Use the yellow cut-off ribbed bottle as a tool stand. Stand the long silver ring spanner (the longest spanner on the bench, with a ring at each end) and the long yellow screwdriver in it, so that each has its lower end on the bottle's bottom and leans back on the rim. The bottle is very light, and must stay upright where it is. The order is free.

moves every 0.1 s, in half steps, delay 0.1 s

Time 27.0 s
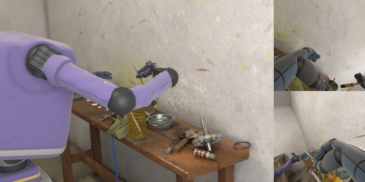C515 R496608708420534549543475587000t517529606i526544606m507544606e479606606 L447628785558498419419502442083t517511604i526408607m507408607e337649777

R504488530502526526500e490522503
R504490528502526528500e492518501
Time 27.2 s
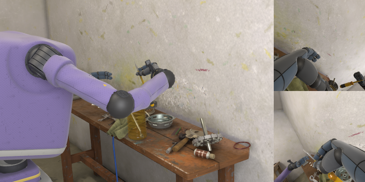C515 R497607712422526557553479582000t517529606i526544606m507544606e478608606 L447628785558499419419502442083t517511604i526408607m507408607e337649777

R506490526502528528500e494510500
R506492526500528528500
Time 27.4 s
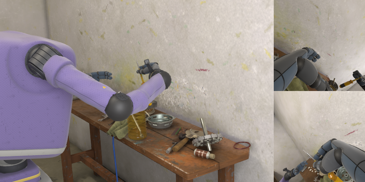C515 R498605716427515567565487574000t517529606i526544606m507544606e477610606 L447628785558498419419502442083t517511604i526408607m507408607e337649777

R506492528500526528500
R506490528502526528500
